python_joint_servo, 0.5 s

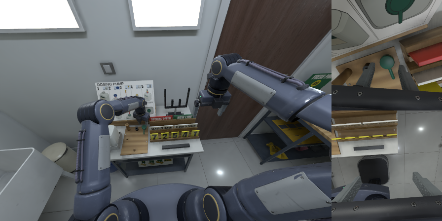R joints 3 2 17 93 -20 90 15, 377 -238 1180, 0 0 -100, 0 -100 0, 110. L joints -11 61 -1 66 -23 59 -3, 597 104 873, 0 1 -100, -44 -90 -1, 50. Torso joints 536. Base. Camera 54 -10 1552, 70 -8 -71, -11 -99 0
right.servo_j([0.051, 0.039, 0.297, 1.623, -0.350, 1.568, 0.264])
right.gripper.move(0.110)
left.servo_j([-0.183, 1.064, -0.012, 1.154, -0.401, 1.026, -0.050])
left.gripper.move(0.050)
torso.move(0.536)
base.move(0.000, 0.000, 0.000)

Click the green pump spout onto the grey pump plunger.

left.servo_j([-0.161, 1.131, -0.017, 1.149, -0.404, 0.960, -0.051])
